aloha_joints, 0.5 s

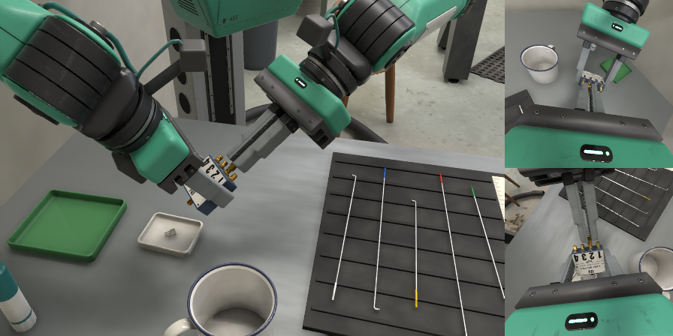R joints -38 109 28 103 -44 60 -72, 535 -397 110, 10 56 -82, 98 -17 0, 54. L joints 81 -10 -81 66 -74 47 154, 548 -359 135, -14 -81 -57, -99 8 13, 5. Torso joints 568. Camera 881 -590 447, -62 46 -63, 61 80 -2
[1.416, -0.173, -1.410, 1.152, -1.290, 0.823, 2.685, 0.05, -0.669, 1.895, 0.484, 1.798, -0.771, 1.042, -1.255, 0.49, 0.568]

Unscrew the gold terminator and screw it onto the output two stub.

[1.363, -0.182, -1.339, 1.149, -1.368, 0.867, 1.635, 0.00, -0.670, 1.895, 0.485, 1.798, -0.769, 1.042, -1.255, 0.40, 0.568]
